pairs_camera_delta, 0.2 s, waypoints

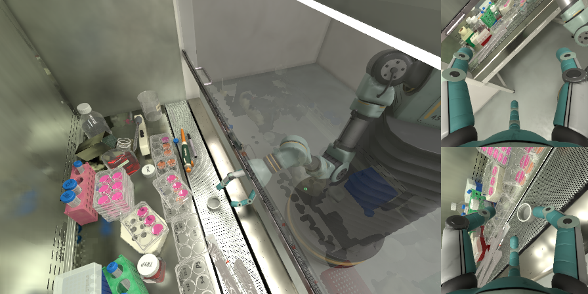R 22 139 667, -82 54 19, 47 44 76, 72, tips 0 -45 147, 38 22 147, -38 22 147. L 568 171 449, -87 31 39, 1 -77 64, 142, tips 0 82 147, 71 -41 147, -71 -41 147. Camera 677, 1 -66 -76

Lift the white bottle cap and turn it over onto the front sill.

R: position x=-22 y=+18 z=+15 rotation rx=-2.2 ry=-3.8 rz=+3.3 grip=+1 thumb thumb_x=+0 thumb_y=-1 thumb_z=+0 index index_x=+0 index_y=+0 index_z=+0 middle middle_x=+0 middle_y=+0 middle_z=+0 | L: position x=+0 y=+0 z=+0 rotation rx=-0.1 ry=+0.0 rz=+0.0
